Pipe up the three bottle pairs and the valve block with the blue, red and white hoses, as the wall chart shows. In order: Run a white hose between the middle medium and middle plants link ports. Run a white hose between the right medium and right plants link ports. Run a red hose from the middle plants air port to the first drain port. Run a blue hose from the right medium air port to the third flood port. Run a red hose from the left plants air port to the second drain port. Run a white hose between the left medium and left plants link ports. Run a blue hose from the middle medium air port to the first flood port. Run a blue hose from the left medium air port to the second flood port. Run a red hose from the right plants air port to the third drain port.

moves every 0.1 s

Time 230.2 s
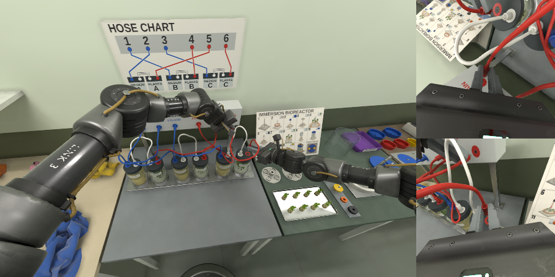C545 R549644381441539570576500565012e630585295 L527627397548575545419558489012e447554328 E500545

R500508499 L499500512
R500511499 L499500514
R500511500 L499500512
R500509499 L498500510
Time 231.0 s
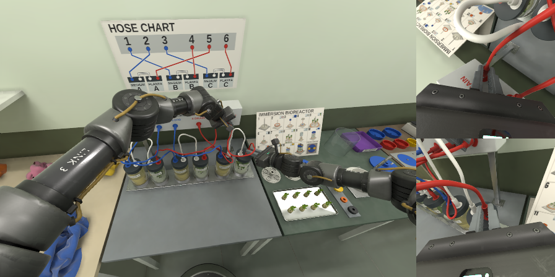C545 R549650381441539570576500565012e628589295 L526627404548576545419558489012e453557328 E500545

R500509500 L499499511502499500500
hold
R500507500 L499499509502499500500
hold
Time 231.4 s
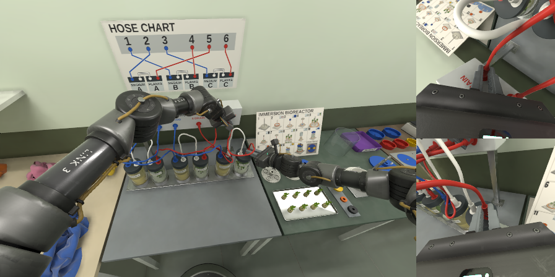C545 R549651382441539571577499564012e628589297 L526627406547576545419557489012e455557328 E500545

hold
R500511499497500499500 L499499513503498500500
R500516499496500498500 L498499518
R500522499495499497500 L497499524504497500500
R500527500494499497500 L497499530506497500500
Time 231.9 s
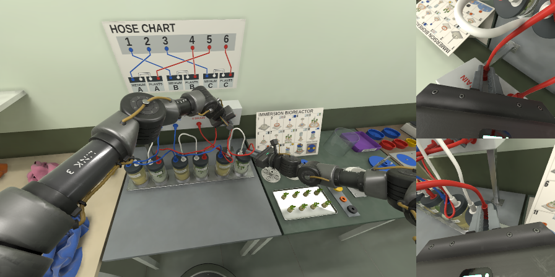C544 R549651383442539571577499564012e627590298 L526627408547576545419557489012e458559329 E500545

R500527500494499497500 L497500530
hold
hold
R500521499 L498500522504497499500
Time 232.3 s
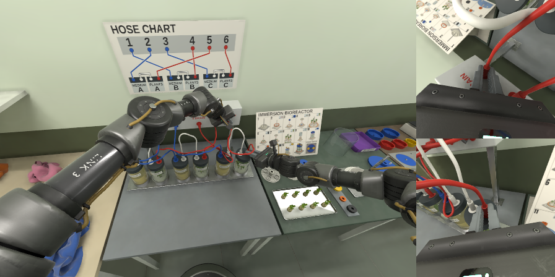C544 R549653384442539571577498564012e626591300 L526627410546575546418557490012e461560328 E500545

R500515499496499499500 L499500516503498499500
R500508499497499500500 L500500508501499499500
R500501500498499501500 L501500502500500499500
R500496500499499501500 L501500496499501499500
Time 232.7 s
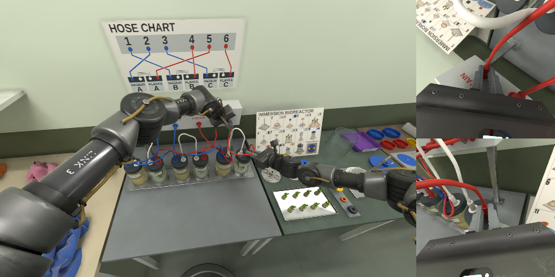C545 R549652381441539571577500564012e627590296 L525627408547575546419557489012e456558327 E500545

R500494500 L501500496499501499500
hold
L501500496
hold
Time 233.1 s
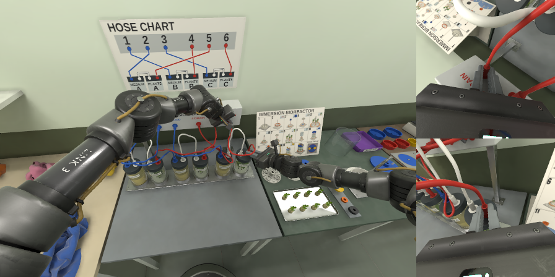C545 R548652380440540570576501565012e628589295 L525627406547575546419558489012e454557327 E500545

hold
R500494500502500501510 L502500495499501500510
hold
hold
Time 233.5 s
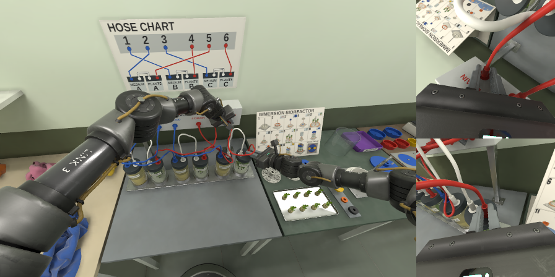C545 R548651381440539570576500565016e628589295 L526627406548576545419557490022e455557326 E500545

hold
L499500500
hold
R504500495 L497495498
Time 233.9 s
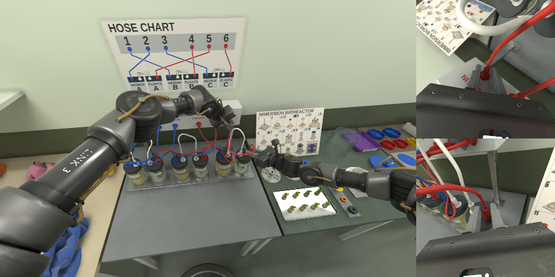C545 R549651381440538570576500565022e628589295 L526627406548576544419557490022e455557327 E500545

R510495486500500499500 L492485491
R518490477499499498500e520485485 L487475485e468472506
R520488471499498497500e523480482 L485470481
R522488470498496496500 L486467479
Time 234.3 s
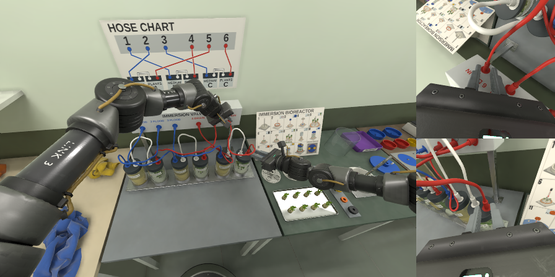C545 R554648374440540569576499566022e634585290 L522619401548576545419557490022e445549329 E500545

R523491469498495494500 L487465479
R524492468497494492500 L488463476
R523493467496492490500 L488463472499498500500
R519495467495490488500 L485466464497496500500
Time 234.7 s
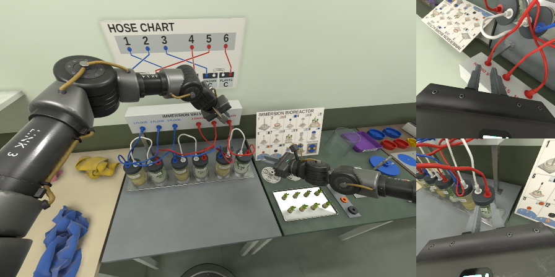C545 R563645362440549563570494571022e643576281 L517606392547576545419558489022e433537328 E500545

R513497470494489486500 L481474457496493501500
R506500474493488484500 L478483453494491501500e476475493
R501502479493487483500 L477491451493489501500e480479493
R497504483493487483500 L475498450492487501500e483482493
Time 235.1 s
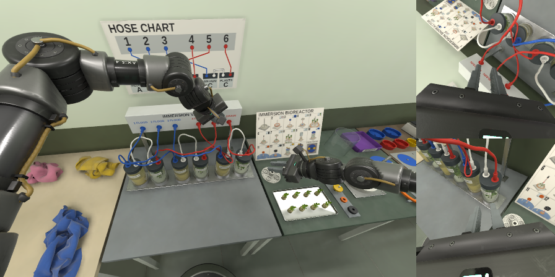C545 R567644353442563552559488580022e646568279 L511598377543578545420556479022e423528326 E500545

R494506485493487484500 L475503448491486501500e487485494
R493505485493488484500 L475509448491485501500e492488495
R492506483494488484500 L474517448491485501500e496493497
R492506480494488485500 L474526449491484501500e500500500
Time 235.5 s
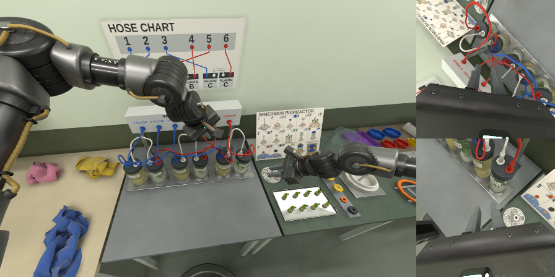C545 R565646345451580535539484591022e643564286 L500600355533584544427552456022e419523324 E500545

R492506478494488485500 L474532450490484501500e504504502
R493505476494489486500 L476537453490485502500e511508504
R494505475494490487500 L477540456491485502500
R495505475495491487500e484489522 L478542457491485501500
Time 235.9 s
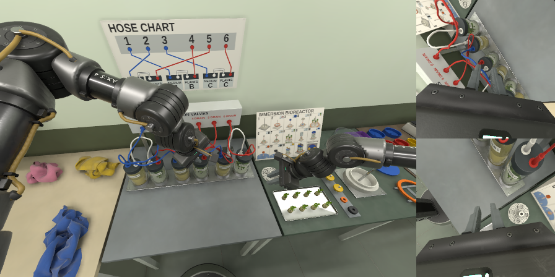C545 R562648337461589524524485596022e638560294 L492611339525588540436546439022e422526325 E500545

R495505475495491488500 L478543458491486501500
R495504474495491488500 L478544460492486501500
R494504473495491488500 L478546460492486501500
R495504473496492489538 L480546461492486501538
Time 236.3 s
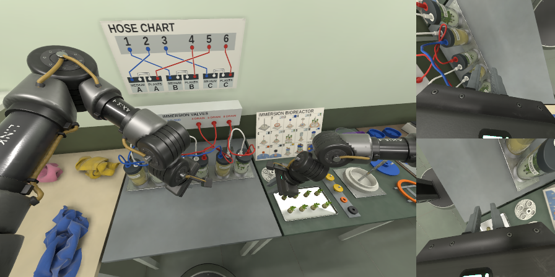C545 R560650326475596513509489599022e631557302 L483630321516593534450537421022e428536328 E500545

R496505472496492489500 L480547462492487501500
R496504472495492489500 L480548463492487501500e517540504
R496504472495492489500 L480549464492487501500e514543502
R496503474496492490500e471496523 L481547466493487501500e512545500
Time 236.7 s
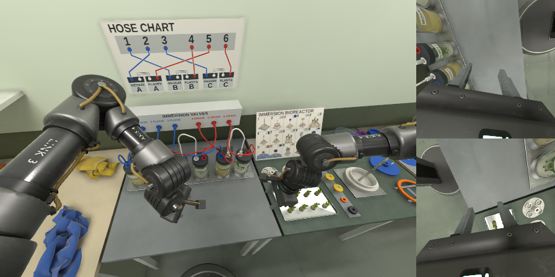C545 R559651316488599506497494600059e622556310 L475648307510596526465528411060e434551330 E500545

R497504475496493491500e471497521 L483544469493488501500e504548497
R497502480497494493500 L486535474495491501500
R497504482497496494500 L488530479496493501500
R498501489498497496500 L492519486497495501500
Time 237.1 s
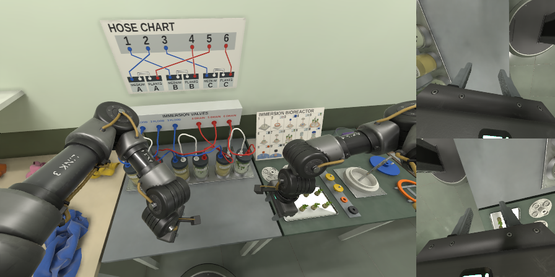C545 R558653308498600501489499599060e612556317 L470663297506598520477521405060e435567328 E500545

R499500494 L497510493
R500500498
hold
L500499500
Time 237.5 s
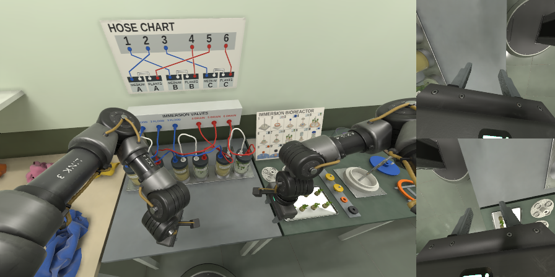C545 R558653306500600500487500599060e610556318 L469666295505598518479519404060e435570328 E500545

hold
hold
hold
hold
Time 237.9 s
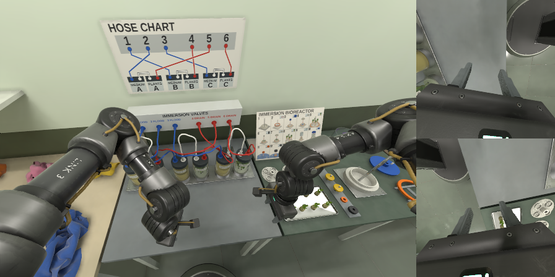C545 R558653306500600500487500599060e610556318 L469666295505598518479519404060e435570328 E500545

hold
hold
hold
hold
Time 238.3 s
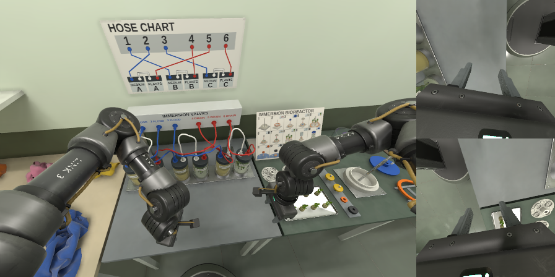C545 R558653306500600500487500599060e610556318 L468666295505598518479519404060e435570328 E500545

hold
hold
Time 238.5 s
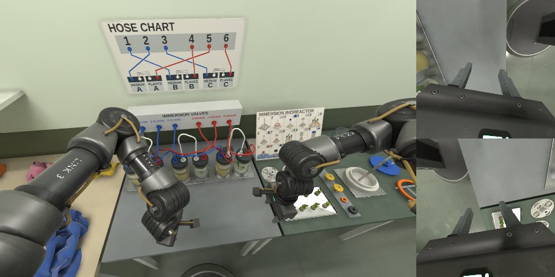C545 R558653306500600500487500599060e610556318 L468666295505598518479519404060e435570328 E500545

R500500500
done
